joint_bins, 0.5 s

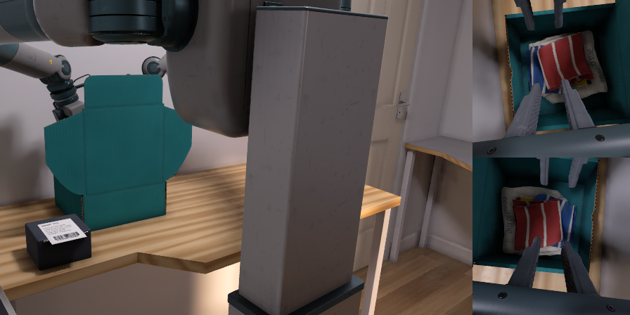R joints 84 30 -105 90 -85 55 -27, 642 -70 169, 1 34 -94, 99 -10 -3, 34. L joints 84 26 -105 85 -80 56 -37, 649 46 169, -4 -34 -94, -100 3 3, 34. Torso joints 887. Base. Camera -570 583 547, 71 -65 -27, -66 -75 6

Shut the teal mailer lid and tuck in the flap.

145 130 127 141 130 145 137 60 147 136 123 145 130 140 134 60 128 128 128 128
